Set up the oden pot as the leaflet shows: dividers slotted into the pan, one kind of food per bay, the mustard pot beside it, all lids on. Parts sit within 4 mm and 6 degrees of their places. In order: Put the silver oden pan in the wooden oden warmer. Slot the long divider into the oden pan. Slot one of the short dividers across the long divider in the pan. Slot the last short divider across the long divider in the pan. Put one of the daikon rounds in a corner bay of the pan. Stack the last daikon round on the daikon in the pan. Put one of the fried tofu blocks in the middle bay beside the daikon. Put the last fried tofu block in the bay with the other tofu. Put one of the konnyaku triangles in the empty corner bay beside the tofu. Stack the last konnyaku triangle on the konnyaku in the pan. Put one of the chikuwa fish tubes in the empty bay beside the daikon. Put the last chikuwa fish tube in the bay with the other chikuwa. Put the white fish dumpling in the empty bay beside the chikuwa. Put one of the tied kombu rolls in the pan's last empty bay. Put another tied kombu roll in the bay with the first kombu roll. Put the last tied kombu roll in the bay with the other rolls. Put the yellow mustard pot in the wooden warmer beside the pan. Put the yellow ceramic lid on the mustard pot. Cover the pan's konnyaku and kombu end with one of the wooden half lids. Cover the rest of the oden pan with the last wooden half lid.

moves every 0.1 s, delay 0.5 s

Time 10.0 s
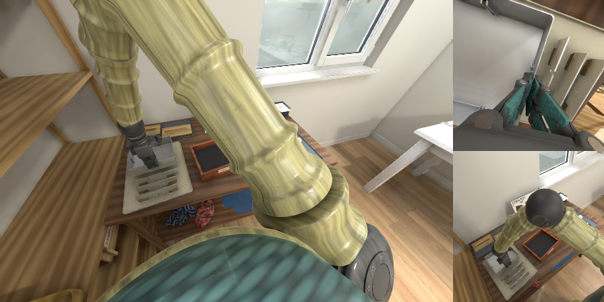C546 R409641368500600499537499407003e465489323 E467546

R543498507501499500500
R543499506
R543500505
R543499506
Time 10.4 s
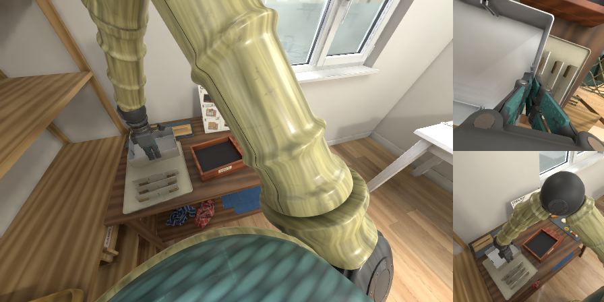C546 R416628370499600500538500407003e476479320 E467546

R543499506501499500500
R542499506e526493506
R542499506e526493506
R542499506e525494504
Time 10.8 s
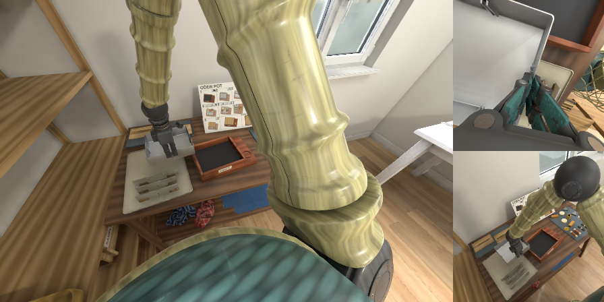C546 R437627373499600499539500408003e488473323 E467546

R542499505501499500500e526494503
R541499505e524495503
R538499506e523495502
R529499504e516497501
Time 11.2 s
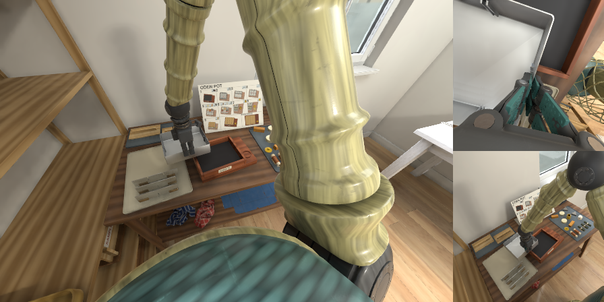C546 R454628375499600499540500408003e500470326 E467546

R518499502e510498500
R508498501e504498498
R502498500e500499497
Re499499497
